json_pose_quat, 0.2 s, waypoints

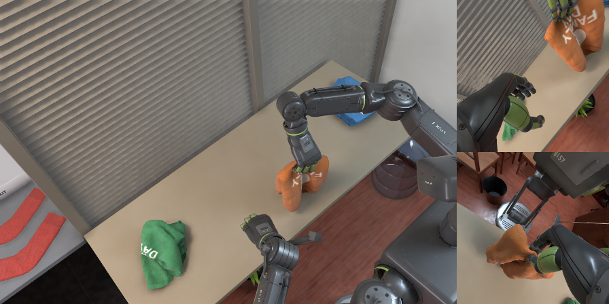R 460 10 248, 30 0 -95, -95 5 -30, 0, tips 15 44 122, 20 58 125, 5 56 125, -12 51 121, -28 53 109. L 375 251 203, 19 0 -98, -92 35 -18, 51, tips 15 -14 124, 21 -80 125, 4 -80 126, -13 -80 122, -28 -82 109. Base. Camera -44 561 1290, 52 -31 -79, -63 -77 -12
{"right": {"position": [0.460, 0.010, 0.248], "rotation": [0.110, -0.681, 0.716, -0.106], "gripper": 0.000, "thumb": [0.015, 0.044, 0.122], "index": [0.020, 0.058, 0.125], "middle": [0.005, 0.056, 0.125], "ring": [-0.012, 0.051, 0.121], "little": [-0.028, 0.053, 0.109]}, "left": {"position": [0.375, 0.251, 0.203], "rotation": [0.079, -0.569, 0.817, -0.053], "gripper": 0.051, "thumb": [0.015, -0.014, 0.124], "index": [0.021, -0.080, 0.125], "middle": [0.004, -0.080, 0.126], "ring": [-0.013, -0.080, 0.122], "little": [-0.028, -0.082, 0.109]}, "base": [0.000, 0.000, 0.000]}

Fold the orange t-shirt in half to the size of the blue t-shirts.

{"right": {"position": [0.461, 0.010, 0.248], "thumb": [0.018, 0.065, 0.112], "index": [0.020, 0.041, 0.118], "middle": [0.005, 0.049, 0.122], "ring": [-0.012, 0.052, 0.121], "little": [-0.027, 0.053, 0.109]}, "left": {"position": [0.377, 0.251, 0.202], "rotation": [0.079, -0.569, 0.817, -0.052], "thumb": [0.015, -0.015, 0.124], "index": [0.021, -0.079, 0.125], "ring": [-0.013, -0.079, 0.122]}}
